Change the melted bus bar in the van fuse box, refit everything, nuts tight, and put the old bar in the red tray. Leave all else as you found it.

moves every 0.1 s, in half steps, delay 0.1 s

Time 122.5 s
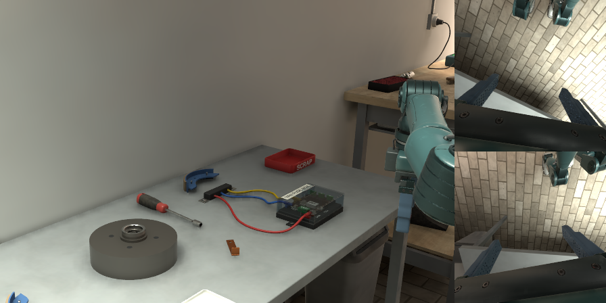C518 R646603568500600501464501407110e719563578 L583610495500600500465500406110e573565421

hold
B502499499
B506495497
B512490494
B519486491
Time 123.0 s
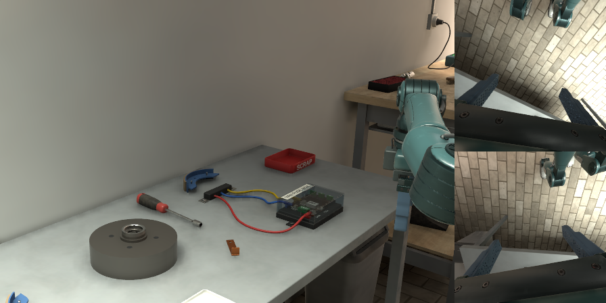C518 R646603570500600501464501407110e718563579 L583610497500600500465500406110e572565423

B524482488
B529477485
B534473483
B538470481
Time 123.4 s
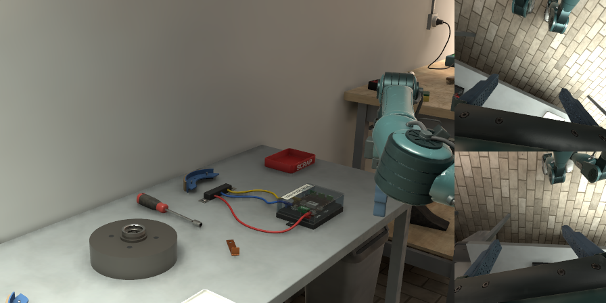C518 R643603583500600501460501408110e716563589 L577610513500600500461500408110e565565438

B541468479
B544465477
B546463477
B547463476
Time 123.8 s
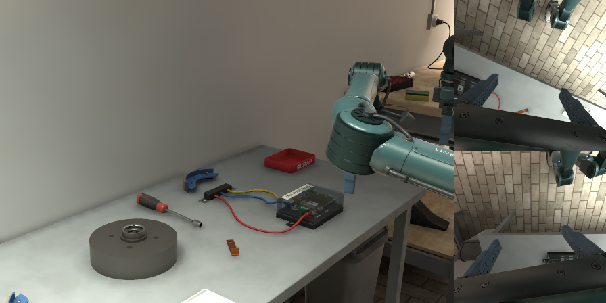C518 R640603606500600501454501411110e714563606 L569610541500600500455500411110e552565465

B548462476
B547463476
B546464476
B544465477
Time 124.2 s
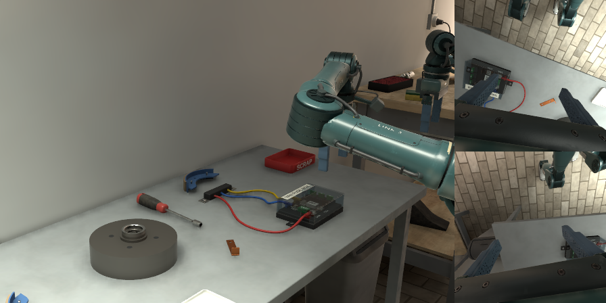C518 R638603632500600501447501415110e711563626 L563610572500600500448500414110e540565498

B542466479
B539469481
B535473482
B530477484
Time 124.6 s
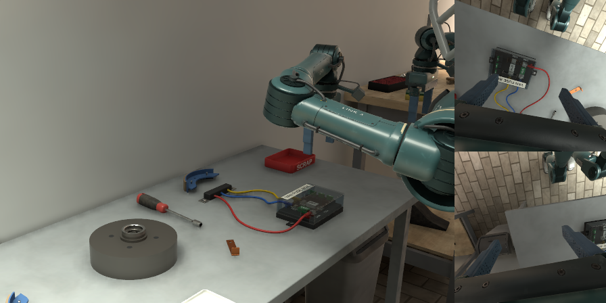C518 R638603654500600501442501418110e711563644 L559610599500600500443500418110e532565527

B525481487
B520485490
B514489493
B507494497
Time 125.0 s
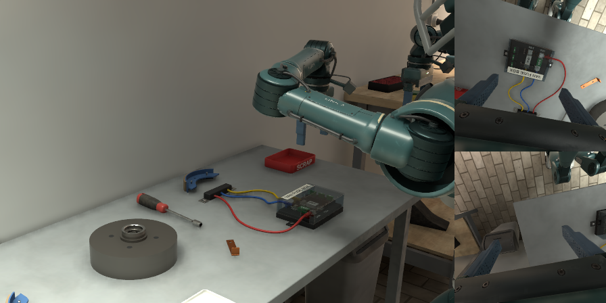C518 R638603667500600501439501421110e711563655 L558610615500600499440500420110e527565546

hold
hold
hold
hold
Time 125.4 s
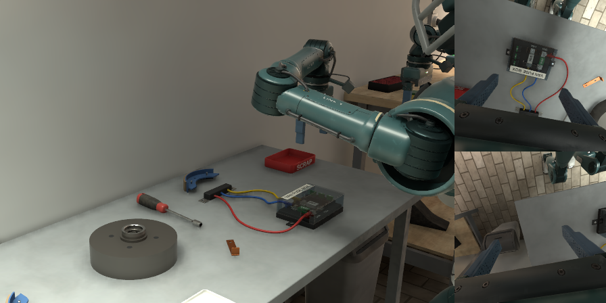C518 R639603668500600501439501421110e711563657 L558610616500600500440500420110e527565549

L500506500500486500460
L500514500500468500460
L500526500500446500460
L500534500500426500460
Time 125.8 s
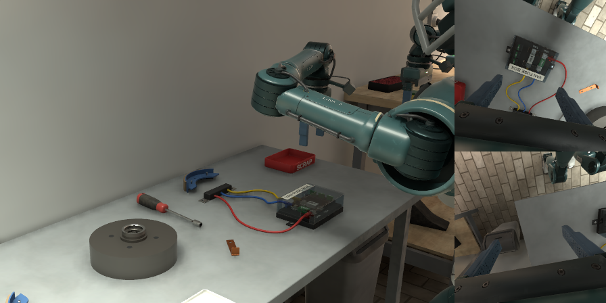C518 R639603668500600501439501421110e711563657 L558612616500600500454500411093e527566549

L500540500500414500460
L500542500500408500460
L500542500498406499460
L500542500500406500500
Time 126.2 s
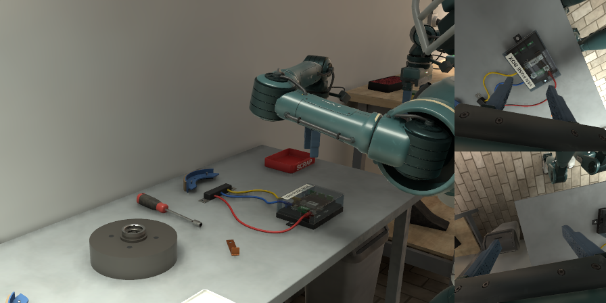C518 R639603668500600501439501421110e711563657 L558621616500600499518499402057e526568549

L500542500500414500500
L500544500500422500500
L500548500500444500500
L500548500500468500500e500514504
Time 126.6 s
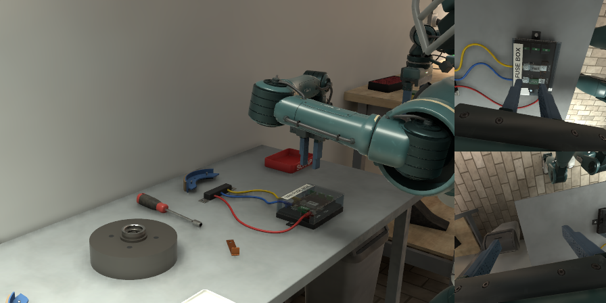C518 R639603668500600501439501421110e711563657 L558631616501600499572499431030e525571549

L500536500500486500500
L500522500500496500500
L500512500
hold
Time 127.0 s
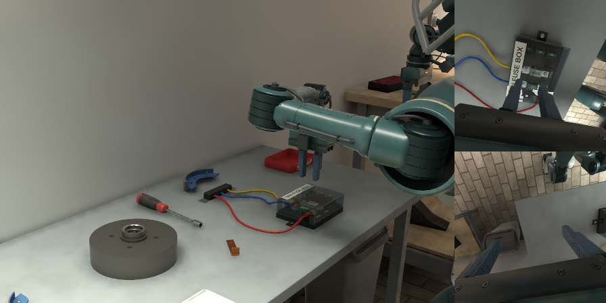C518 R639603668500600501439501421110e711563657 L558638616501600499578499438030e525574550

hold
hold
L500508500
L500520500
L500536500
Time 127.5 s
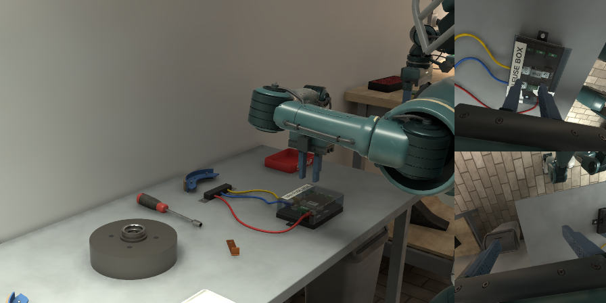C518 R639603668500600501439501421110e711563657 L558640616500600499578499438030e525575550

L499544502
L499536502
L500524500
hold
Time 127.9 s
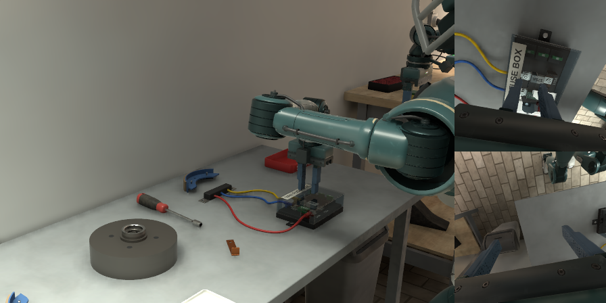C518 R639603668500600501439501421110e711563657 L558648617501600499578499438030e525579551

hold
L500500500500500500470
hold
hold
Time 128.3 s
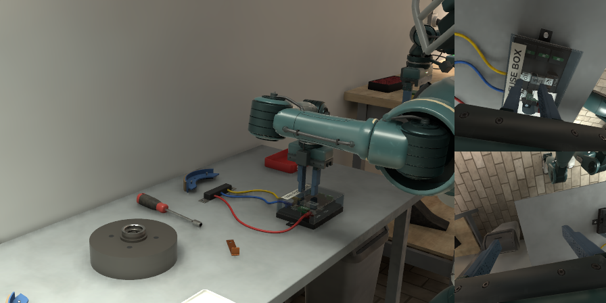C518 R639603668500600501439501421110e711563657 L558648617500600499578499438024e526580551

hold
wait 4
L497498501
L497492501
L497486501
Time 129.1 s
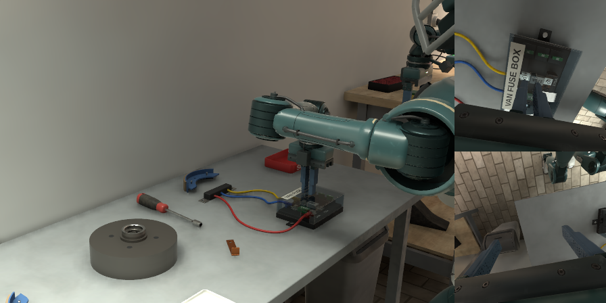C518 R639603668500600501439501421110e711563657 L558648616501600499578499438012e525580551

L497476501
L497464501
L497462501
L500458500
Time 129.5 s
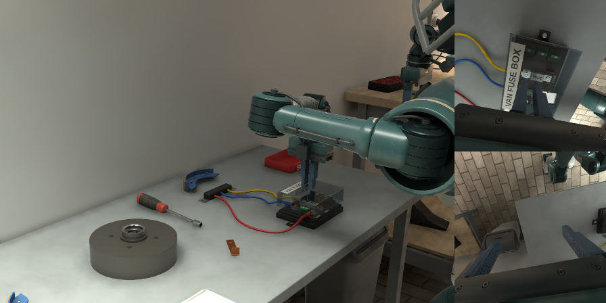C518 R639603668500600501439501421110e711563657 L558643616500600499578499438012e525578550

L498450495
L493452475
L484464452
L471478422
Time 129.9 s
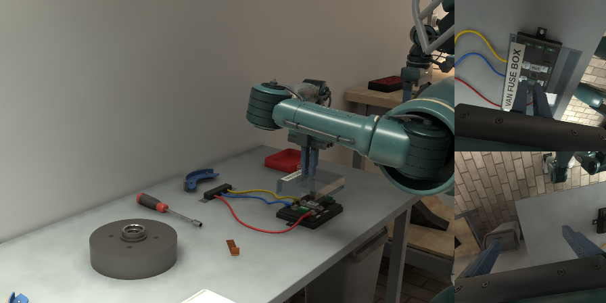C518 R639603668500600501439501421110e711563657 L556634613500600499578499438012e524573547

L462490398
L460498386500500500500
L458500381e475494373
L459500384
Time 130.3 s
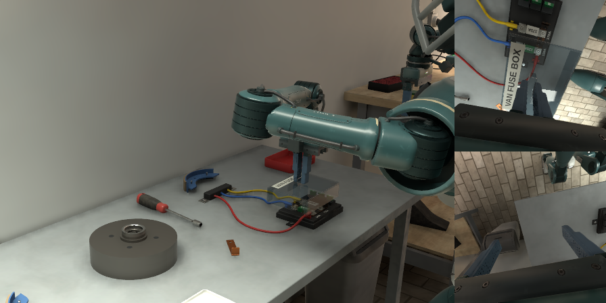C518 R639603668500600501439501421110e711563657 L548632590500600500578500438012e517571526

L460500382
L460500382
L458502383500500500500
L463508396
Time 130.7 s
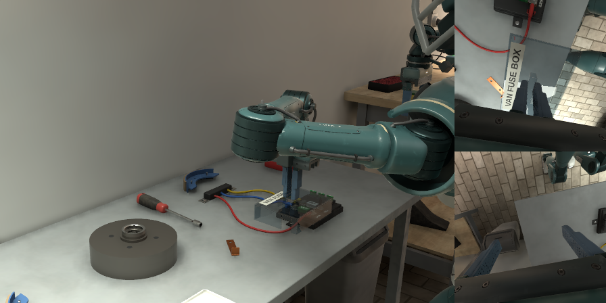C518 R639603668500600501439501421110e711563657 L539632564500600500578500438012e516573497

L470518415
L480534445
L490550474
L495558491e502514495
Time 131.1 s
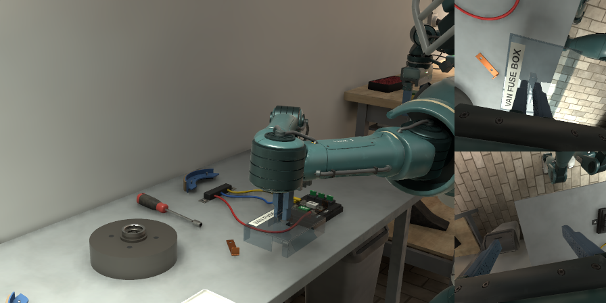C518 R639603668500600501439501421110e711563657 L534637548500600500578500438012e523578475

L498558499e497514503
L500550500e497512507
L502540501
L500524500
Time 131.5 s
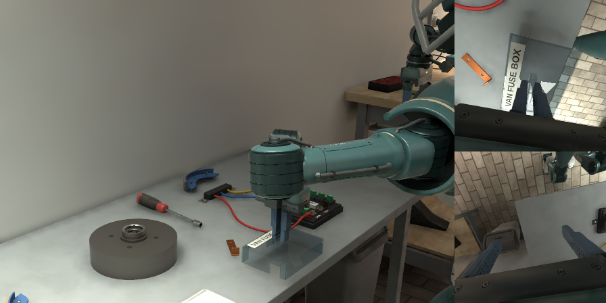C518 R639603668500600501439501421110e711563657 L534650548500600500578500438012e523581475

L500512500500500500519
hold
hold
hold
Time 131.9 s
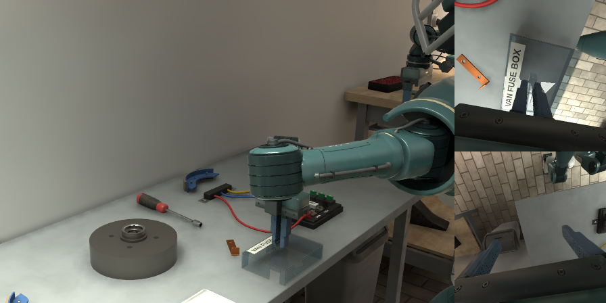C518 R639603668500600501439501421110e711563657 L534652548500600499578500438011e522582475

hold
hold
hold
hold
L500490500
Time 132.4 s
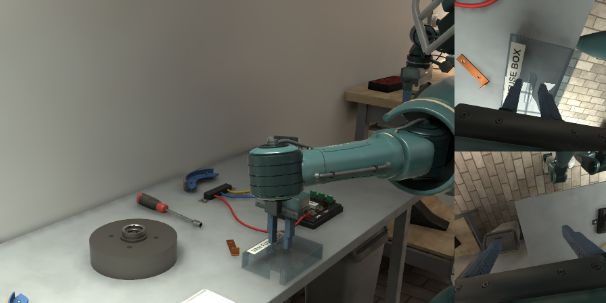C518 R639603668500600501439501421110e711563657 L534652548500600500578500438031e522582475

L500476500
L500460500
L500444500500498500530
L504428500
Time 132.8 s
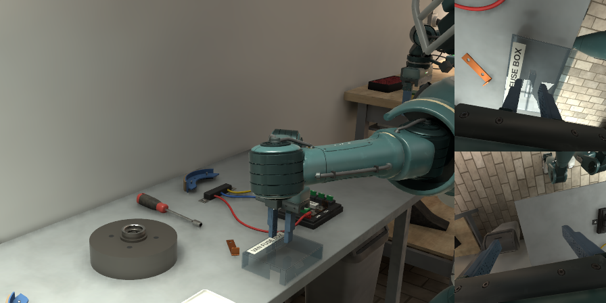C518 R639603668500600501439501421110e711563657 L534647548500600500578500438031e523581474

L512414499500496500500
L518398499500492500500
L523386497498488499500e501458507
L527382499498488499500e501450513
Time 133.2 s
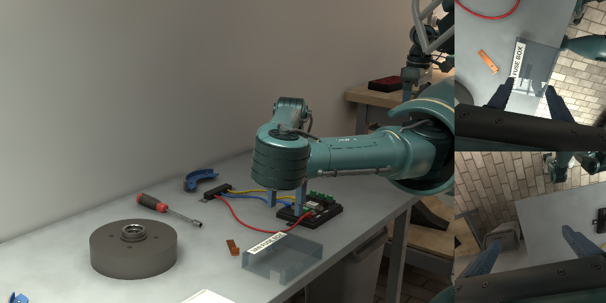C518 R639603668500600501439501421110e711563657 L536628548500600500581500441061e524575474

L527380499498488499500e502446516
L527384499498488499500
L525390498498488499500
L520418500498490499500
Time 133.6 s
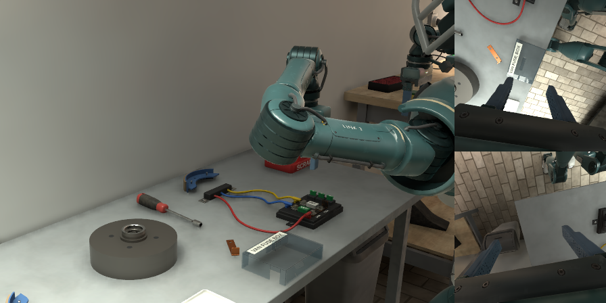C518 R639603668500600501439501421110e711563657 L542601547500600500586500448061e524564477

L513448499500494500500
L504474500
hold
hold
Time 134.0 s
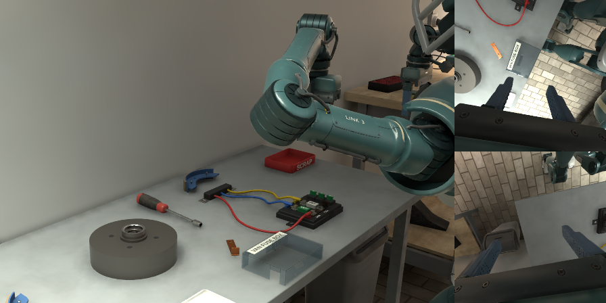C518 R639603668500600501439501421110e711563657 L545588547500600499588500453061e525559479

hold
hold
hold
R499500502500502500500
R495502502498506504500
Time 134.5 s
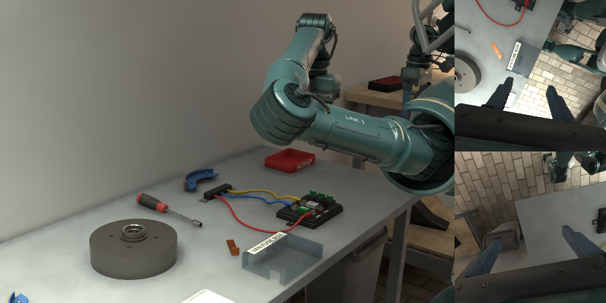C518 R639603668500600501439501421110e711563657 L545588547500600499588500453061e525558480

R489506504495510507500e500514504
R485508509494518508500e496522509
R480510511493524510500e494530513
R473512512490528513500e492530514
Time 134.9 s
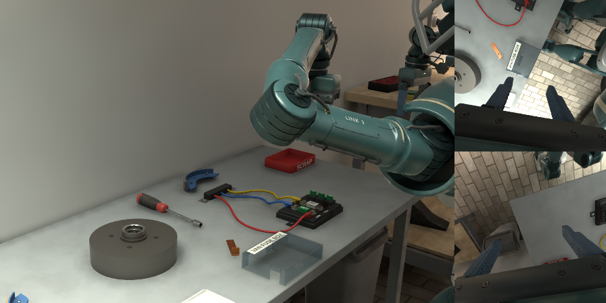C518 R636605670495600498431495428110e711566658 L545588547500600499588500453061e525559480

R467516516487534514500e488536517
R461520518485538515500e485544520
R453522517480542515500e480548522
R444522517476546514500
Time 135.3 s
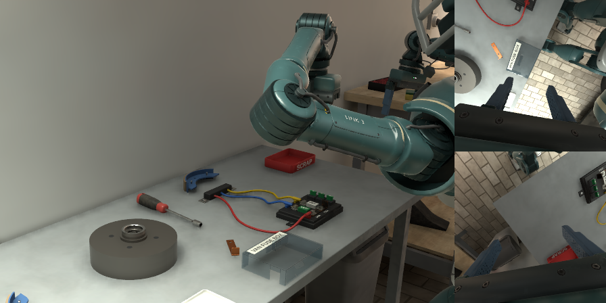C518 R628608673482598490416479450110e709574662 L545588547500600499588500453061e525559480

R438526516473548512500
R428528514471550511500e460554526
R419528510468552508500e454548526
R410528506465554504500e440550526
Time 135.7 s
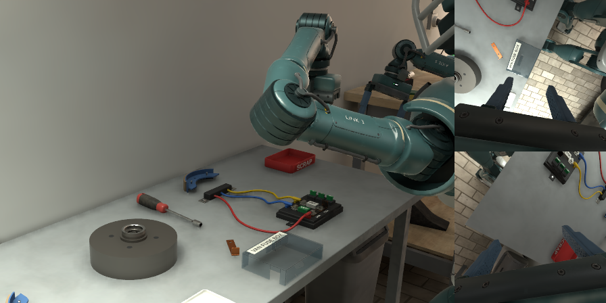C518 R614614677467592479407465491110e701586668 L545588547500600499588500453061e525559480

R403528501462554501500e432548525 L500500500
R396528493461554498500e427542522
R388526486463552495500e417534520
R383524479463550490500e407526518
